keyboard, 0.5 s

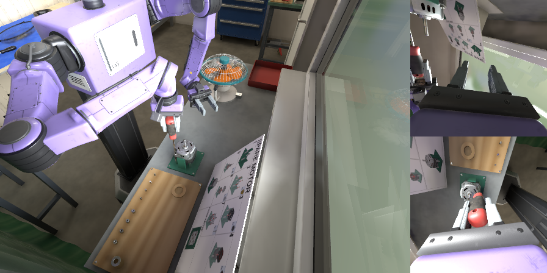R -112 530 495, 0 100 0, -100 0 1, 33. L 23 581 643, 44 6 -90, 90 1 44, 46. Base. Camera 755, 1 76 65, 100 -1 0

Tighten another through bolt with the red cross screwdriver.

R> d2 s1 e56 x33
